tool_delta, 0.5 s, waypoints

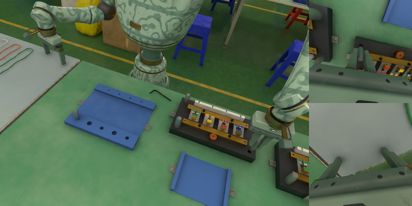R -411 630 851, 0 100 0, -80 0 60, 110. L 400 563 380, 0 100 0, -93 -1 36, 17. Base. Camera 644, 8 73 68, 99 -11 0

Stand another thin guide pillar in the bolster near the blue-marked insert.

R500500500 L500501506500500500483 B500500500
